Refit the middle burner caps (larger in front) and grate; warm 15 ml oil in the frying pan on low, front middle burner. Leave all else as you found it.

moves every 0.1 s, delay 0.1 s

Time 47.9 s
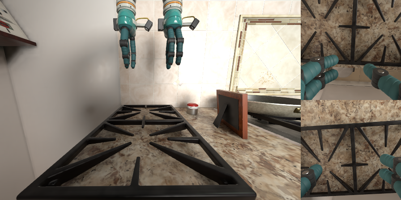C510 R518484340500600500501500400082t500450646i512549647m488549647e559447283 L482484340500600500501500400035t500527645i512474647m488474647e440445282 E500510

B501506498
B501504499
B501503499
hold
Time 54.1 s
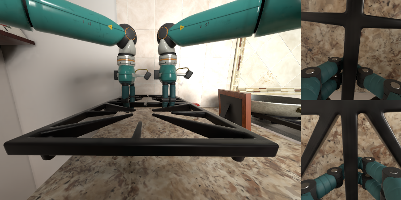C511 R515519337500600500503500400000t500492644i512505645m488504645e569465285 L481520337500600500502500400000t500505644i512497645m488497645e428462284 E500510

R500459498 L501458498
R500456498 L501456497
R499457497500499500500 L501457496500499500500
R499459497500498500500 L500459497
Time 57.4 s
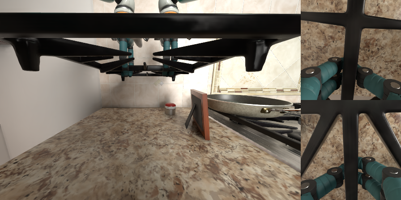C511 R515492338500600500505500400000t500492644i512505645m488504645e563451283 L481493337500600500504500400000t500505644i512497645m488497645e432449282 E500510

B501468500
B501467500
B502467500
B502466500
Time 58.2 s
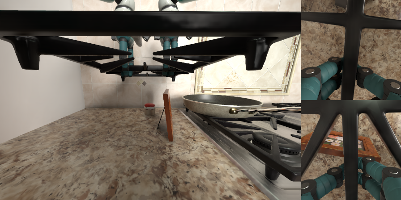C511 R515492338500600500505500400000t500492644i512505645m488504645e561451283 L481493337500600499504499400000t500505644i512497645m488497645e430449281 E500510

B502462500
B502461500
B502461500
B502461500
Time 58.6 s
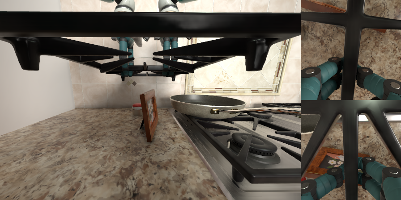C511 R515492338500600500505500400000t500492644i512505645m488504645e563451283 L481493337500600499504499400000t500505644i512497645m488497645e432449282 E500510

B502460500
B502460500
B502460500
B502459500
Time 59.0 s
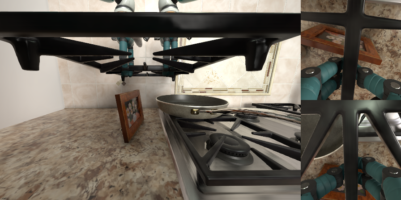C511 R515492338500600500505500400000t500492644i512505645m488504645e563451283 L481493337500600499504499400000t500505644i512497645m488497645e432449282 E500510

B503459500
B503459500
B502460499
B502460499
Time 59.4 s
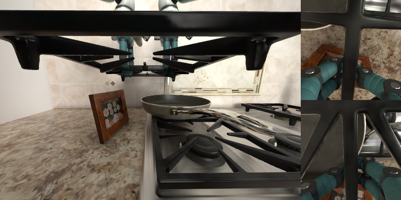C511 R515492338500600500505500400000t500492644i512505645m488504645e563451283 L481493337500600499504499400000t500505644i512497645m488497645e432449281 E500510

B502460500
B502460500
B502460500
B502460500
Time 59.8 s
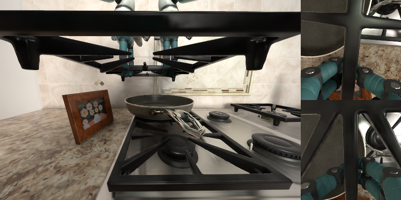C511 R515492338500600500505500400000t500492644i512505645m488504645e561451283 L481493337500600499504499400000t500505644i512497645m488497645e430449282 E500510

B502461500
B502461500
B502462500
B502463500
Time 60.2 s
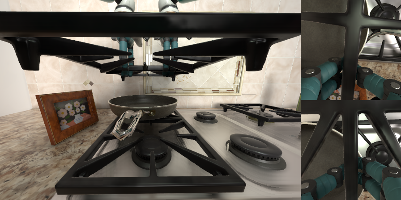C511 R515492338500600500505500400000t500492644i512505645m488504645e561451283 L481493337500600499504499400000t500505644i512497645m488497645e430449282 E500510

B502463500
B502464500
B502465500
B502466500
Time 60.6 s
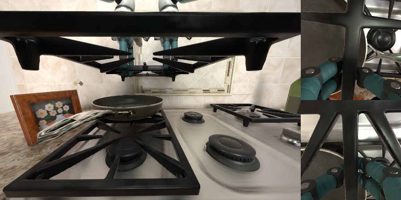C511 R515492338500600500505500400000t500492644i512505645m488504645e563451283 L481493337500600499504499400000t500505644i512497645m488497645e432449282 E500510

B502466500
B502467500
B501468500
B501469500
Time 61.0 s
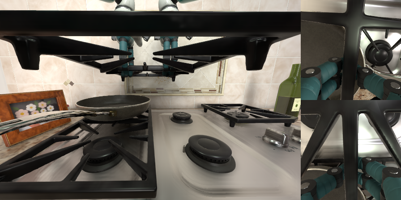C511 R515492338500600500505500400000t500492644i512505645m488504645e561451283 L481493337500600499504499400000t500505644i512497645m488497645e430449282 E500510

B502471500
B502472500
B501473500
B501474500
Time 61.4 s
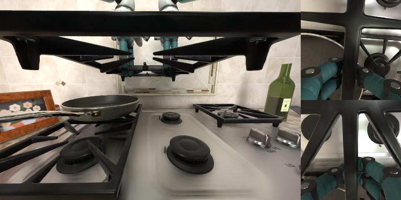C511 R515492338500600500505500400000t500492644i512505645m488504645e563451283 L481493337500600499504499400000t500505644i512497645m488497645e432449281 E500510

B501475499
B501476499
B502478500
B502480500
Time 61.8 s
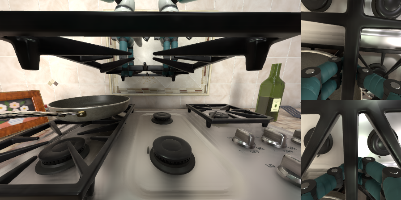C511 R515492338500600500505500400000t500492644i512505645m488504645e562451283 L481493337500600499504500400000t500505644i512497645m488497645e431449282 E500510

B501481500
B501482500
B501484500
B500485500
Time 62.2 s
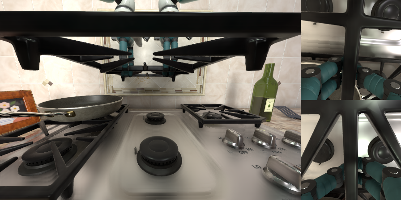C511 R515492338500600500505500400000t500492644i512505645m488504645e563451283 L481493337500600499504499400000t500505644i512497645m488497645e432449282 E500510

B500486500
B501488500
B501490500
B501492500
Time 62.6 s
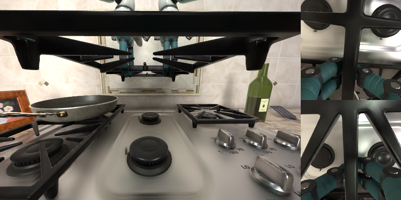C511 R515492338500600500505500400000t500492644i512505645m488504645e563451283 L481493337500600499504499400000t500505644i512497645m488497645e432449282 E500510

B500493500
B500494500
B500496500
hold
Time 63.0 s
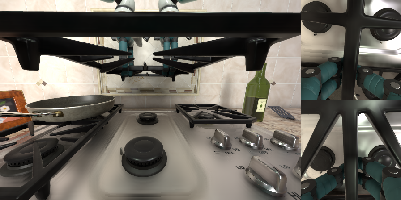C511 R515492338500600500505500400000t500492644i512505645m488504645e563452283 L481493337500600499504499400000t500505644i512497645m488497645e432449282 E500510

hold
hold
hold
hold
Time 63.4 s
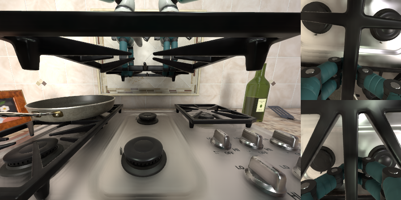C511 R515492338500600500505500400000t500492644i512505645m488504645e563451283 L481493337500600499504499400000t500505644i512497645m488497645e432449282 E500510

R502499498501500500500 L502500498
R502507498502500499500 L502508498502500499500
R503515499503500498500 L503518499503500499500
R503518500503499498500 L503521499504499498500
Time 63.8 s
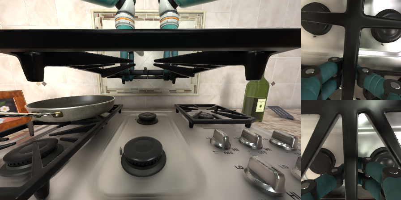C511 R516498338501600502505502400000t500492644i512505645m488504645e566454284 L482499337501600501504501400000t500505644i512497645m488497645e430452282 E500510

R503520499502499499500 L503523499
R502522498502500499500 L502522498502500499500
R501522498 L501522498
R500522497 L500522498
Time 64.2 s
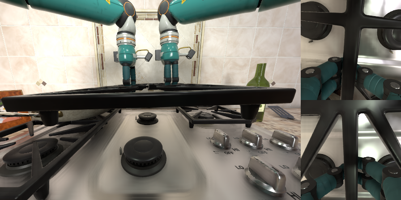C511 R516511339503600505505504400000t500492644i512505645m488504645e569461285 L483512338503600504504504400000t500505644i512497645m488496645e427459283 E500510

R500522497 L500523498
R500522498 L500522498
R499519498 L499519497
R498514497 L498514497
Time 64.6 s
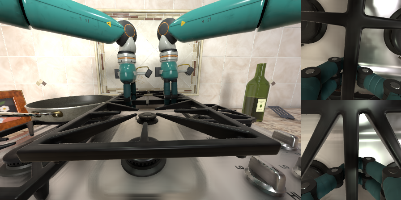C511 R516522339503600504505504400000t500493644i512505645m488504645e570466285 L483524338503600504504504400000t500505644i512497645m488496645e426464284 E500510

R498508497 L498509498
R498504497 L498504498
R499499497 L499498498
L500494497
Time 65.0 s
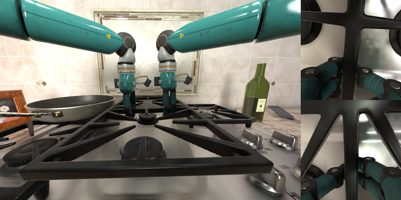C511 R516529338503600505505504400000t500493644i512505645m488504645e570470285 L482531338503600504504504400000t500505644i512497645m488496645e425469284 E500510

hold
hold
R500496498500499500500 L500497498501499500500
R500500498 L500501498
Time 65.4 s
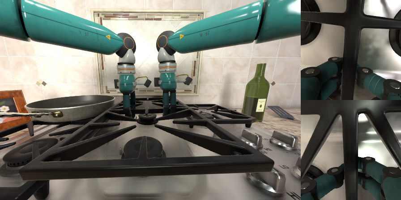C511 R516529338503600505505504400000t500493644i512505645m488504645e570470285 L482531337503600504504504400000t500505644i512497645m488497645e425469284 E500510

R500503497 L500503497
R500502497 L500501497
R500500498 L500500498
R500500498 L500500498
